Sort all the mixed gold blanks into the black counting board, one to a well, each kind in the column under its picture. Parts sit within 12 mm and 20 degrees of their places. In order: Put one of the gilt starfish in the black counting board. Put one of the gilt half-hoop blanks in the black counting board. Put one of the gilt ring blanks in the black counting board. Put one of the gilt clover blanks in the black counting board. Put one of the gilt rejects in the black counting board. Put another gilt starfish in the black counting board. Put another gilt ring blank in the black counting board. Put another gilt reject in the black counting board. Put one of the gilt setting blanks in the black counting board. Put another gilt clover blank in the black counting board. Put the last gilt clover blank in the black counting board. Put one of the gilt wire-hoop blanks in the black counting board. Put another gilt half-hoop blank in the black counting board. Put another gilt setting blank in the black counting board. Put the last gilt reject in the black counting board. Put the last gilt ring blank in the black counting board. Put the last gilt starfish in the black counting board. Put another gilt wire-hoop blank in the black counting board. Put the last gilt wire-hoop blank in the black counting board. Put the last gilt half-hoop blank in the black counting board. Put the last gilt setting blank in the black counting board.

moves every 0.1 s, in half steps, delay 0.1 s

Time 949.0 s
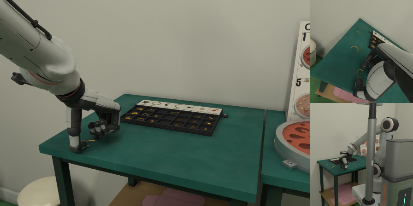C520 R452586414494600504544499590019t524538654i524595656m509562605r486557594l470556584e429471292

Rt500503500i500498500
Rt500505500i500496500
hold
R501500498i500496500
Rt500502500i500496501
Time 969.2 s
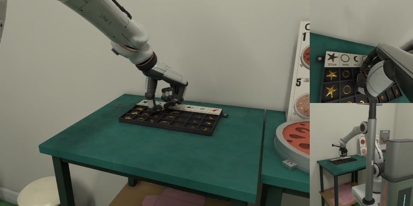C520 R503582461497600506582499557000t525551655i526582657m509563592r486560582l469559574e446478344

Rt500502499i500498499m500500501r500500501l501499501
Rm500500503r500500502l501499502
Rr500499503
Rt500501499i500499499m500500501r500500501
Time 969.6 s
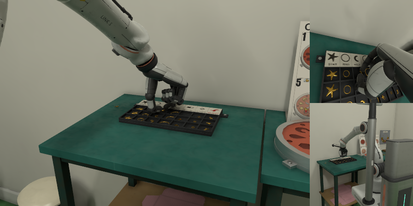C520 R503582461496600506582500557000t525551655i526582657m509563594r486559584l469558576e447478345

R500498500t500500501i500499500m500500498r500500498l500501499
Rt500499500i500501500
Rt500498500i500502500
Rt500496500i499504500m500500501r500500501l500499500
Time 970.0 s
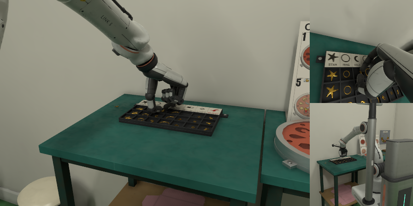C520 R503582461496600506582500557001t525550655i526583657m509563593r486559582l469558575e447478345

Rt500496500i499505500m500501505r500499506l501497504
Rm500500509l501498505
Rm500500503r500500505l500500505
Rm500500503r500500503l500501504
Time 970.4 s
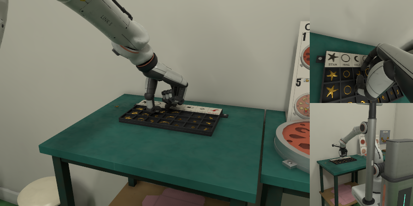C520 R503582461496600506582500557007t524546655i525588657m509562599r486558588l469556579e447478345

R501494498t500502500i500499500m500499506r500499506l501499505
R501488498t500505499i500497499m500499505r500499503l501499503
R489482505500494500500t500502500i500497500m500500505r500499503l501499502
R467482517500482500500i500498499m500500502
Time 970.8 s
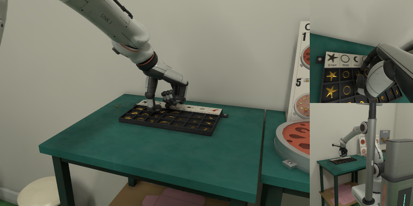C520 R503581461496600506582500558004t524549654i525587657m509561604r486558593l470556584e447478344

R442486532500468500500t500502499i500497499m500500499r500500499l500500499
R420492543500458500500t500499500i500499500m499500500r499500500l500501500
R408498551500452500500t500501499i500497499m500500499r500500499l500500499
R404504552502450501500t500500501i500499501m500501502r500500501l500500501
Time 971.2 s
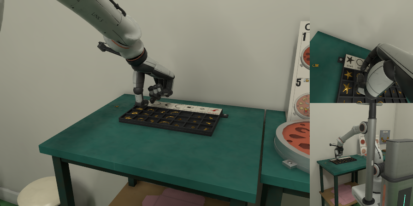C520 R487579470496600504561500579002t524549654i525585656m509561604r486557593l470556584e444479346

R405506549502448501500t500501500i500499500m500501501
R415508545502450501500t500503499i500497499m500500498r500500498l501500498
R431512537503458503500t500500501i500499500m500500501r500500501l501500500
R449518528503466505500t500500501m500500501r500500501
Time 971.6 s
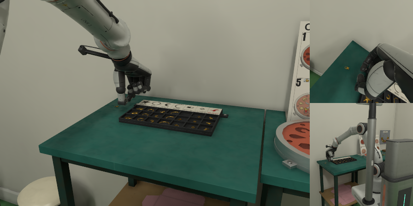C520 R468582481495600502528500596000t525551654i526582656m509561604r486557592l470556583e444481352

R469514516503476503500t500499501i500501501
R487508505503488503500
hold
hold
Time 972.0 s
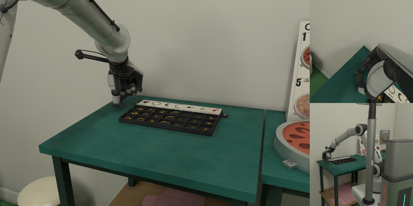C520 R464584483494600502517499599001t524550655i526583657m509562605r486557594l470556585e444483354

hold
hold
hold
R499498496
hold
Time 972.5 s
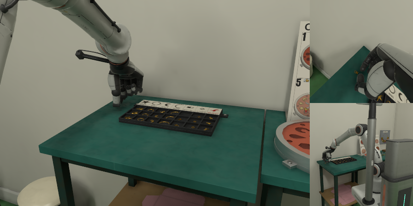C520 R464584483493600502517499598001t524550655i526583657m509562605r486557594l470556585e444483354

hold
hold
R490504503500498500500
R483512506500496500500
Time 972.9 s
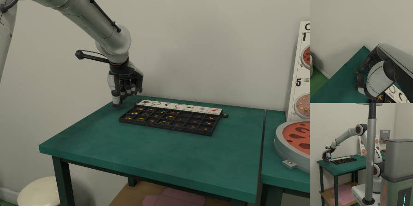C520 R463584483493600502517499598001t524550655i526583657m509562605r486557594l470556585e444483354

R486514504
R496512499500498500500
hold
hold
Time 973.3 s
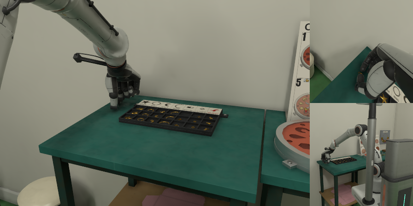C520 R461587484493600502515499599001t524550655i526583656m509562605r486557594l470556585e444484356

Rt500503500i500498500
Rt500505500i500495500
hold
Rt500503500i500496500
Rt500503501i501496501
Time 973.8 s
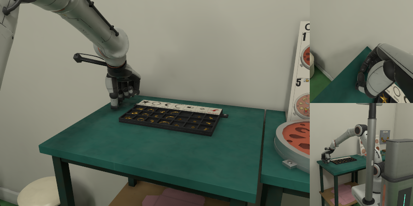C520 R461587484493600502515499599000t525555654i526579656m509562605r486557594l470556585e444484356

hold
Rt500499500i499500500
R501504496t500501498i500498498m500500498r500500498l500500498
Rt500503497i500497497m500499495r500500496l500500496
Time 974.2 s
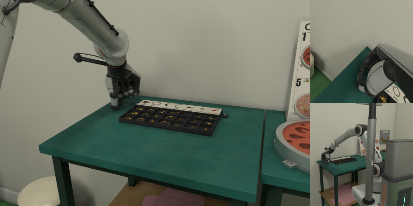C520 R461587484493600502515499599000t525556655i526578656m509562605r486557594l470556584e444484356

Rr500500496l501500496
Rt501504498i501496498m500500495r500500496l501501496
Rt500504499m500500495r500500496l501501496
hold
